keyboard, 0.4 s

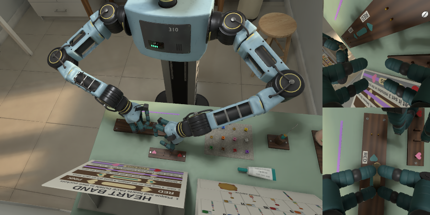R -148 793 389, 44 90 -8, -10 -4 -99, 1, tips 19 -7 109, 19 10 110, -19 9 109, -19 -8 109. L -92 789 325, -71 70 12, 51 62 -60, 23, tips 19 19 109, 19 -20 109, -19 -19 109, -19 19 109. Base. Camera 862, -9 86 50, 99 10 0

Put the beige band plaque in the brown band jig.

R> a5 f24 w4 i4 e2 j16 x1 L> a9 f7 s8 k17 e21 l8
